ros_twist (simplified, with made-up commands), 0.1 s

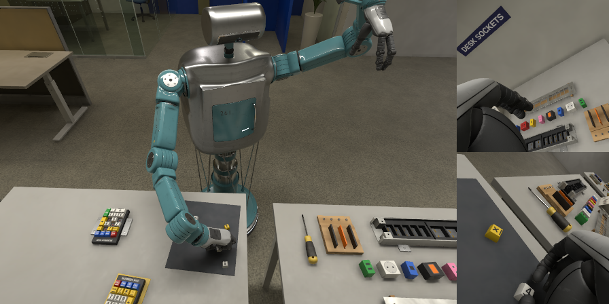R 570 -225 13, 0 0 -100, 20 98 0, 10, tips 18 29 107, 18 65 107, 7 43 74. L 396 320 530, 0 0 -100, -100 0 0, 96, tips 15 12 123, 21 -106 124, 4 -106 125. Base. Camera 939 -332 819, -69 26 -68, 35 94 0

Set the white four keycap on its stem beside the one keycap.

right_twist: {linear: {x: -0.002, y: 0.003, z: -0.015}, angular: {x: 0.00, y: 0.00, z: 0.00}}
right_gripper: {position: 0.005}
right_thumb: {thumb_x: -0.005, thumb_y: 0.025, thumb_z: -0.005}
right_index: {index_x: 0.000, index_y: -0.020, index_z: 0.000}
right_middle: {middle_x: 0.000, middle_y: 0.000, middle_z: 0.000}
left_twist: {linear: {x: 0.000, y: 0.000, z: 0.000}, angular: {x: 0.00, y: 0.00, z: 0.00}}
left_gripper: {position: 0.096}
left_thumb: {thumb_x: 0.000, thumb_y: 0.000, thumb_z: 0.000}
left_index: {index_x: 0.000, index_y: 0.000, index_z: 0.000}
left_middle: {middle_x: 0.000, middle_y: 0.000, middle_z: 0.000}
cmd_vel: {linear: {x: 0.000, y: 0.000}, angular: {z: 0.00}}
